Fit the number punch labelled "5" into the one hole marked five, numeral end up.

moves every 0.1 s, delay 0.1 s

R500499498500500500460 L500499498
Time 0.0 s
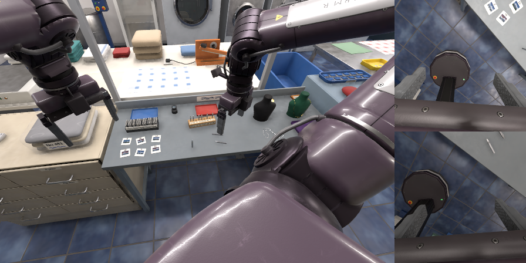C548 R525604349500600500568500573110e579507302 L428583322500600500568500573110e428511245

R497499501500500500460e499504509
R492498506500500500460e499511518
R486498512e494511524
R480497518500501500460
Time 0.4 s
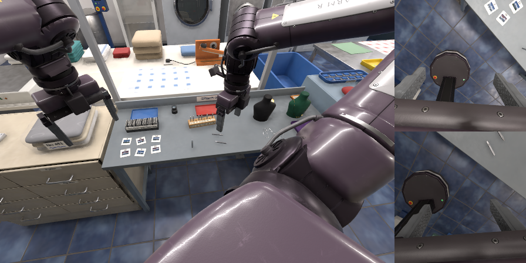C548 R521603352500600500568500573080e578510308 L428583322500600500568500573110e428511245

R475496522500501500460
R471496525501501500460 L500500497
R468495528501501500500
R467495528e460493522
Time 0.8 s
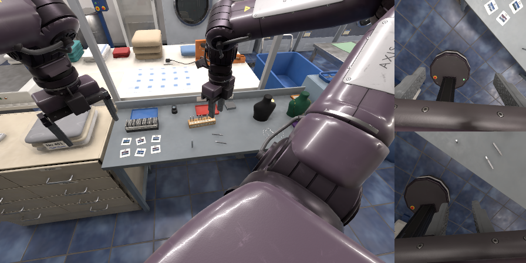C548 R509602364500600500569500572026e566510320 L428583322500600500568500573110e428511245

R468495528e458492518
R469495528501501501500
R472495525
R477496521501501500500e471505515
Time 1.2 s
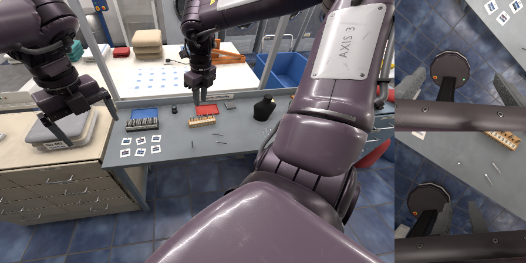C548 R497601375500600500570500571026e553507325 L428583322500600500568500573110e429511244

R483496515e478509514
R488497510e484508510
R493498505500501501500
hold
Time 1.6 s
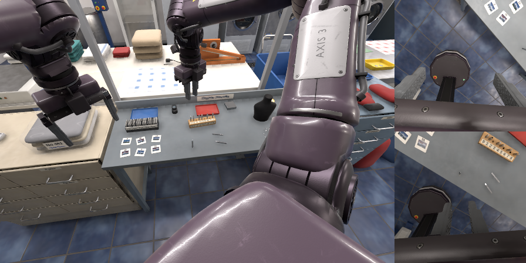C548 R490599382500600500571500571026e544509330 L428583322500600500568500573110e429511244

hold
hold
hold
hold
R500498497
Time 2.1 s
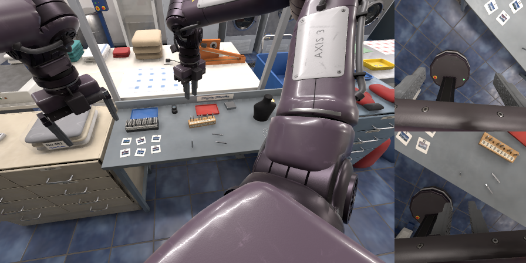C548 R490599382500600500571500570026e544510330 L428583322500600500568500573110e429511244

hold
hold
hold
R501500497 L500501497
R501503498e496505502 L500504497e502506503
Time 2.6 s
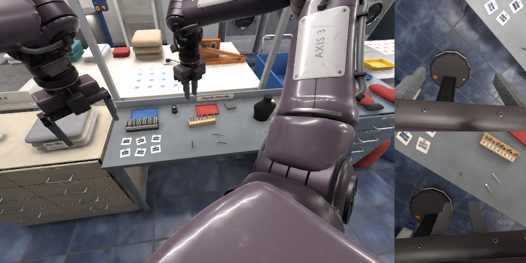C548 R490599382500600500571500570026e544510330 L428583322500600500568500573110e428511244

R500508498e496510502 L500509498e503511503
R500513498e495515501 L500513498e503517503
R500516498e496519501 L500517498e503521503
R500520498e496522502 L500521497e502523503
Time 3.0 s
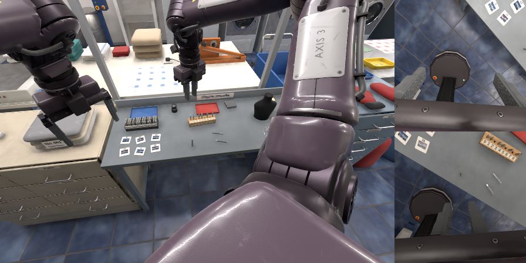C548 R490600382500600500571500570026e544511330 L428583322500600500568500573110e428512244

R500524498e496523503 L500525497e500525503
R501525498e496523503 L501525497e499525504
R501521498e496522502 L500522498e501523503
R500519498e496521502 L500520498e503522503
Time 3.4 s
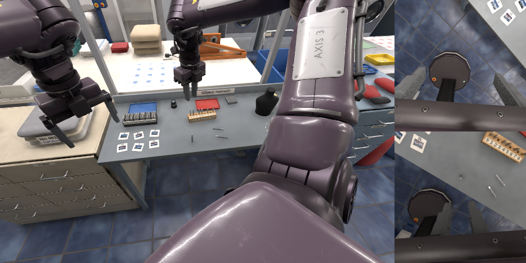C548 R490601382500600500571500570026e544512331 L428585322500600500568500573110e427513245

R500517498e496521501 L500518497e503522503
R500518498e496521501 L501519497e503523503
R500519498e496522502 L500520498e503523503
R500519498e496521502 L500519498e503522503
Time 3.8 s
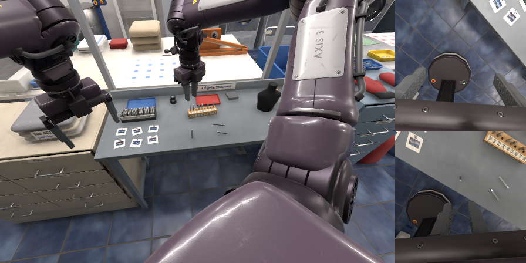C548 R490601382500600500571500570026e544510331 L428585322500600500568500573110e427512245

R500518499e496520501 L500518498e503522503
R501519499e496521501 L500520498e502523503
R501519498e496521501 L500520497e502522503
R500518498e496520501 L500518497e503521503
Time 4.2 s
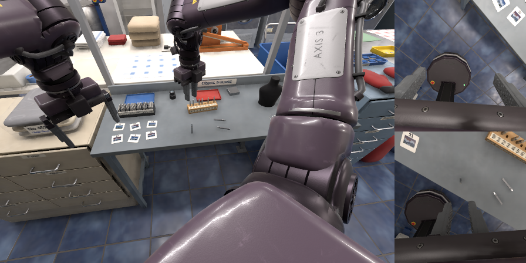C548 R490601382500600500571500570026e544512331 L428585322500600500568500573110e427513245

R500518498e496521502 L500519498e502522503
R500518498e496521502 L501519498e502522503
R500517498e496520501 L501518498e503521503
R500518498e496520501 L500518498e503521502
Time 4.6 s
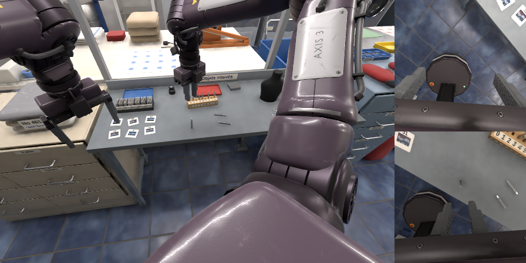C548 R490601382500600500571500570026e544512331 L428585322500600500568500573110e427513245

R501518498e496520501 L500519497e502522503
R501518499e496521501 L500519497e502522503
R500518499e496521501 L500519498e503522503
R500520498e496521502 L500520498e503522503
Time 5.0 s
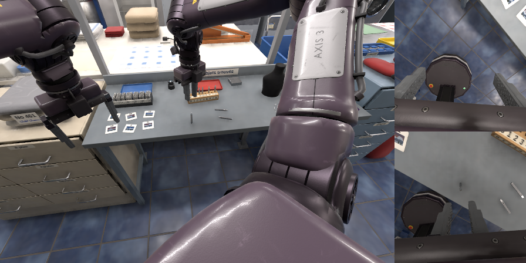C548 R490601382500600500571500570026e544511331 L428585322500600500568500573110e428513245

R500519498e496521501 L500519498e503522503
R500518498e497521501 L500519498e503522503
R500517499e497520501 L501518498e503522503
R501514499e496519500 L501515498e504520502
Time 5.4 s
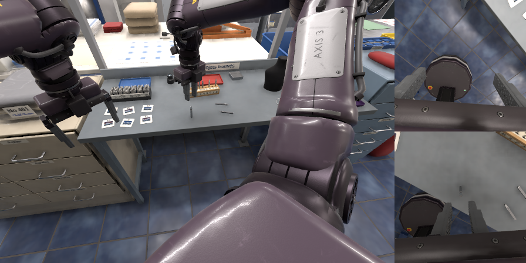C548 R490601382500600500571500570026e544511331 L428585322500600500568500573110e428513245

R501510498e496515500 L500510498e505516502
R500504498e496509500 L500505498e504510502
hold
hold
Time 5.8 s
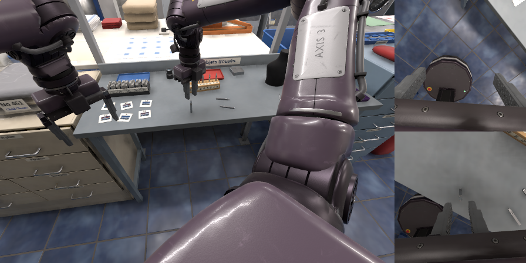C548 R490599382500600500571500570026e544509330 L428583322500600500568500573110e429511245

hold
hold
R500506499500498500500
R500511499500497500500
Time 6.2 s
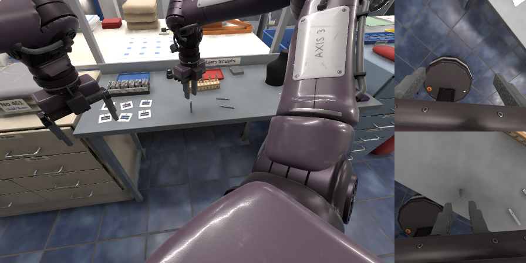C548 R489600382500600500570500571026e543510331 L428583322500600500568500573110e429511245

R501516500500496500500
R501518500501495500500
R501517499501496500500
R500515498500497500500
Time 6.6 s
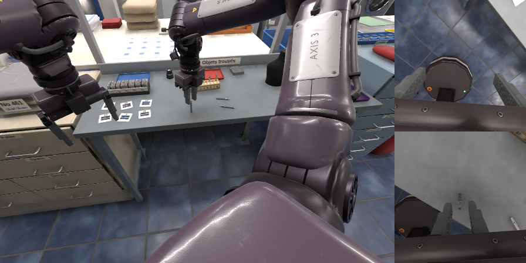C548 R490608383500600500566500575026e543513333 L428583322500600500568500573110e429511245

R500512498
R500507499
R500503498
R500500498
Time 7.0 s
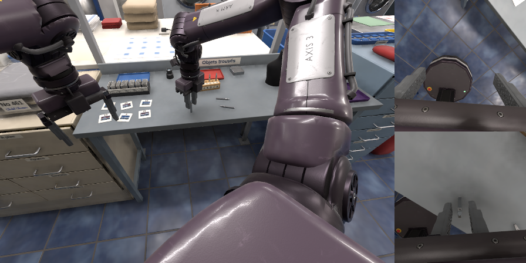C548 R490612382500600500565500576026e543514334 L428583322500600500568500573110e429511245

hold
hold
R500499499500500500474
hold
hold
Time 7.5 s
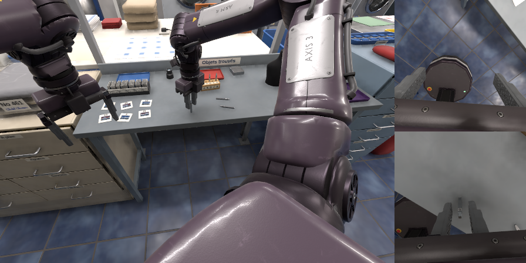C548 R490612383500600500565500576026e543514334 L428583322500600500568500573110e429511245

hold
hold
hold
hold
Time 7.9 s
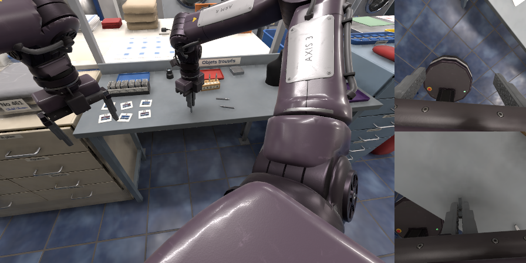C548 R490612383500600500565500576005e543514334 L428583322500600500568500573110e429511245

hold
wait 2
R501494498
R501488498
R501483500501496500500
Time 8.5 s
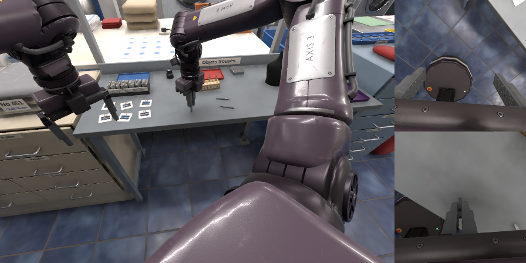C548 R490610382500600500565500576005e543514334 L428583322500600500568500573110e429511245

R502481503501491500500
R505480508500487500500e494495498
R509482514500485500500e494499501
R513488522500483500500e490501502
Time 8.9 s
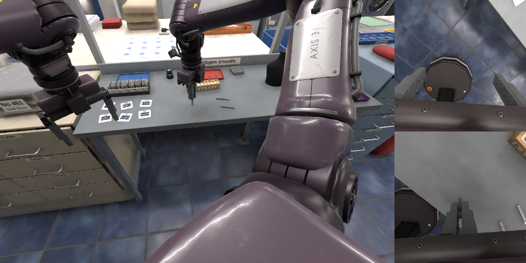C548 R492602387500600500550500587005e543511332 L428583322500600500568500573110e429511245

R517494527500483499500e488506506
R518497529500483499500e487509509
R518499529500483500500e485507507
R518499529501483500500
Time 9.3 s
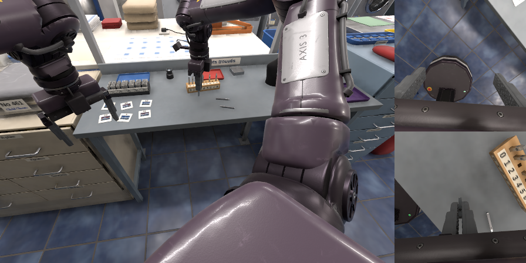C548 R500600400500600499526501597005e538513334 L428583322500600500568500573110e429511245

R517499529501482500500
R516499529501482500500
R515499530501483500500
R512499530501483500500
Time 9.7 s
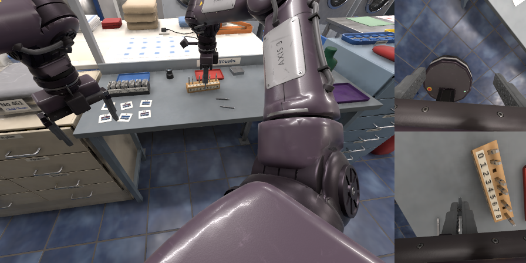C548 R507600413500600500499500600005e529517337 L428583322500600500568500573110e429511245

R507499528501484500500
R502499525501486500500
R499498521500490500500
R498498516500495500500
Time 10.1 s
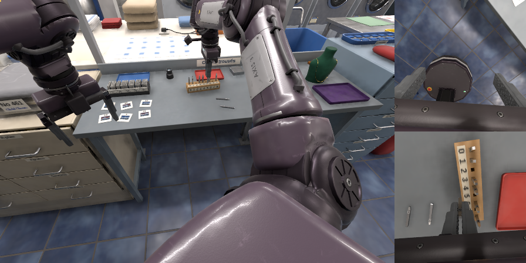C548 R508600425500600499478501598005e520527341 L428583322500600500568500573110e429511244

R498499512e492521507
R499499508e497515505
R499499504e498513504
Re498510503
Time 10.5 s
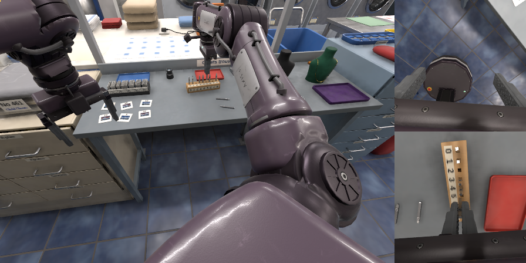C548 R507600430500600500477501597005e518532343 L428583322500600500568500573110e428511244

R500499498501500500500
hold
hold
hold
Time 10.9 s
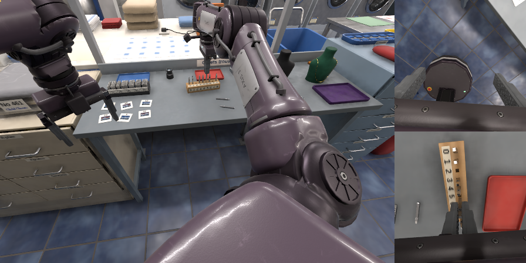C548 R507600431500600500477500597005e518532343 L428583322500600500568500573110e429511245

hold
R500502497
R500505496
R500505496
R500502497
hold
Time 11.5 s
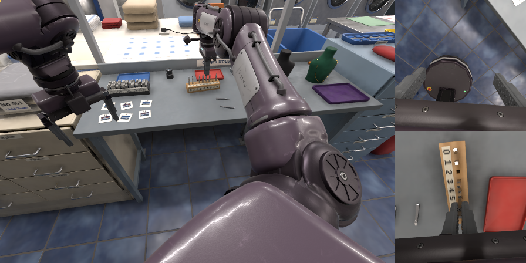C548 R507603430500600500477500597005e518532343 L428583322500600500568500573110e429511244

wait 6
R500499497
R500500497
R500501497
R500503497
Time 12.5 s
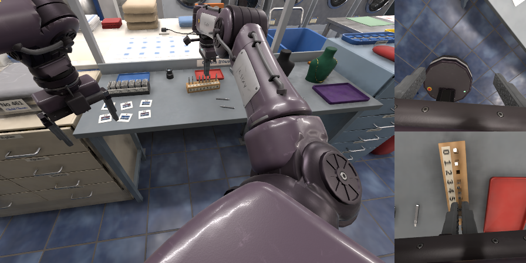C548 R507603430500600500477500597005e518532343 L428583322500600500568500573110e429511245

R500504497
R500504497
R500506497
R500505498
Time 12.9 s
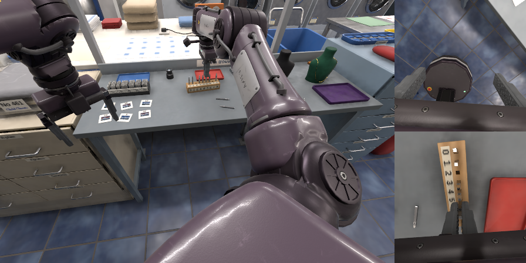C548 R507605430500600501477499597005e518533343 L428583322500600500568500573110e429511245

R500504498
R500504497
R500504497
R500504497
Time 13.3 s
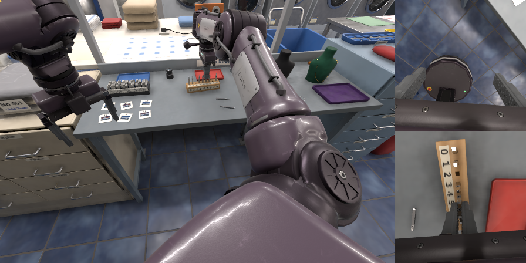C548 R507608430500600500477500597005e518534343 L428583322500600500568500573110e429511245

R500504497
R500504497500500501500
R501503498
hold
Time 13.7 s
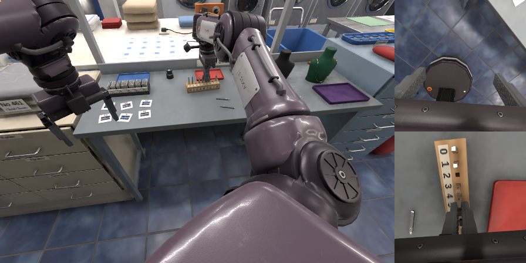C548 R507610430500600500477500597005e519535344 L428583322500600500568500573110e429511245

hold
hold
R500499498
hold
hold
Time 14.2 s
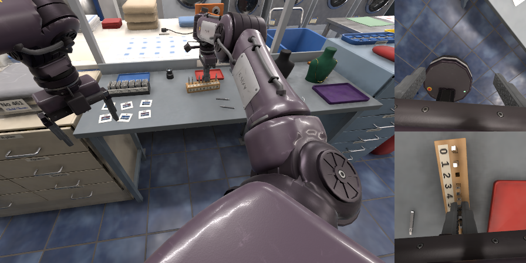C548 R507610430500600500477500597005e519535344 L428583322500600500568500573110e429511245

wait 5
R500499497500500500521
hold
hold
hold
hold
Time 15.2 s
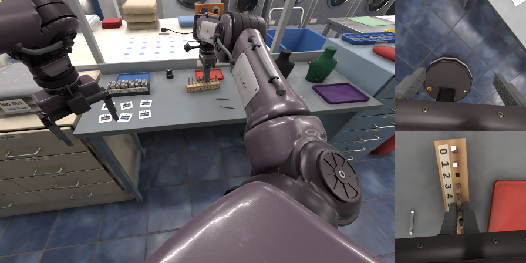C548 R507610430500600500477500597023e519535344 L428583322500600500568500573110e429511245

hold
R501496498
R501490498
R500482497e499495498
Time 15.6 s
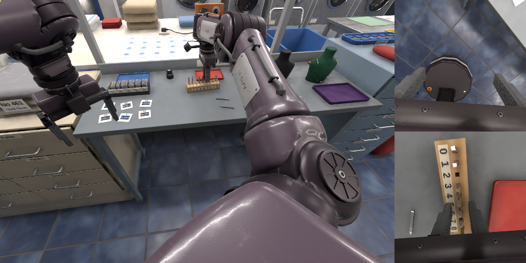C548 R507609430500600500477500597026e519535344 L428583322500600500568500573110e429511244

R500471497
R501464497
R500468497
R500476497e502491497
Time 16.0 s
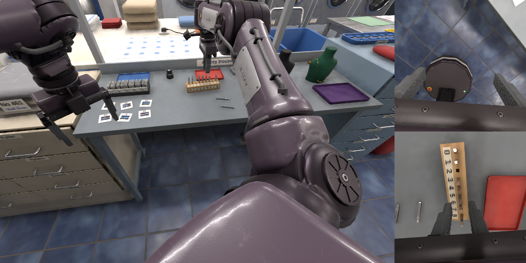C548 R507596430499600500477500597026e518530342 L428583322500600500568500573110e429511245

R500480498e506490497
R501480497e504495497
R501479496e502500500
R500478497e501503500
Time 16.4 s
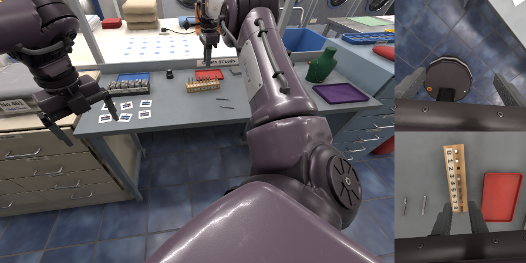C548 R507587430500600500477500597026e520524340 L428583322500600500568500573110e428511245

R500484497e500505502
R500492497e500506503
hold
hold
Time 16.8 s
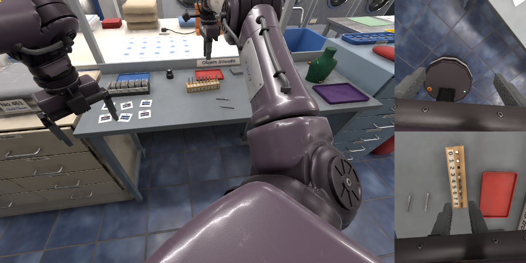C548 R507583430500600500477500597026e521524340 L428583322500600500568500573110e429511245

hold
hold
hold
R499499497
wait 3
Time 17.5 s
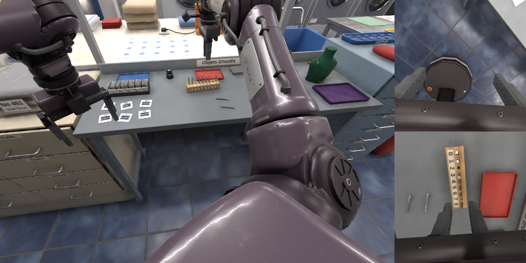C548 R507583430500600500477500597026e521524340 L428583322500600500568500573110e429511245

hold
hold
hold
hold
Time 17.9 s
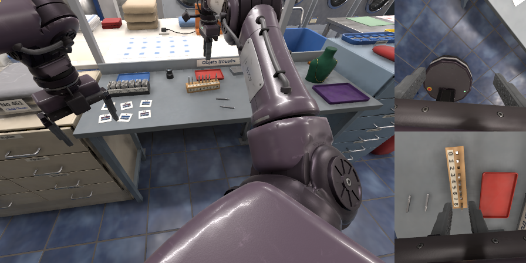C548 R507583430500600500477500597026e521524340 L428583322500600500568500573110e429511245

hold
hold
hold
hold
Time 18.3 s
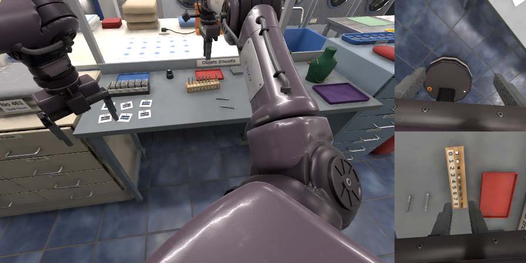C548 R507583430500600500477500597026e521524340 L428583322500600500568500573110e429511245

done
